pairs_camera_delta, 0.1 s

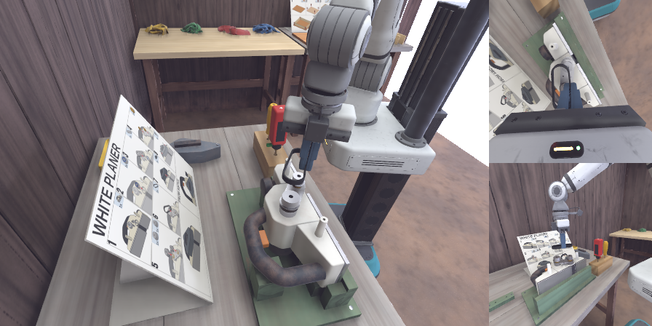R 118 -1 503, -5 77 63, 97 19 -16, 1. Base. Camera 537, 4 -78 -63

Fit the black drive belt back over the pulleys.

position x=+5 y=+20 z=+8 rotation rx=-0.6 ry=+4.1 rz=+2.8 grip=-1 | base forward=+0 left=+0 turn_left=+0.0
